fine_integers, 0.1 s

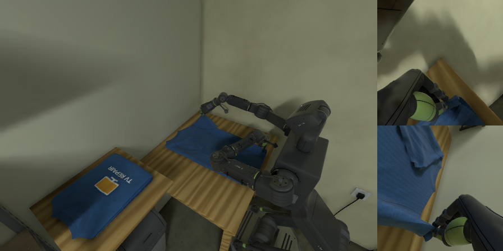R 728 -253 932, 56 -26 -79, 34 94 -7, 0, tips 15 38 125, 22 51 126, 4 47 126, -12 47 122, -27 49 109. L 224 -238 865, 2 -16 -99, 12 98 -16, 0, tips 16 -40 124, 23 -52 126, 3 -49 125, -12 -47 121, -28 -49 109. Base. Camera 64 775 1745, 50 -62 -60, -79 -61 -2
72806,-25292,93227,3971,24589,-2353,0,1528,3788,12536,2163,5073,12577,370,4678,12574,-1200,4672,12183,-2739,4869,10946,22370,-23790,86472,1791,31003,-2530,0,1595,-4003,12419,2308,-5218,12628,329,-4893,12518,-1232,-4724,12116,-2789,-4904,10887,0,0,0

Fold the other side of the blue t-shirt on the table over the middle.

72437,-22262,95100,3529,24460,-2559,0,1652,5549,11910,2043,4032,12192,434,4251,12328,-1201,4684,12190,-2802,4942,10934,22258,-22438,87276,1784,31004,-2820,0,1908,-6874,10989,1918,-3166,11706,424,-4170,12073,-1232,-4717,12117,-2782,-4900,10888,1,-4,1
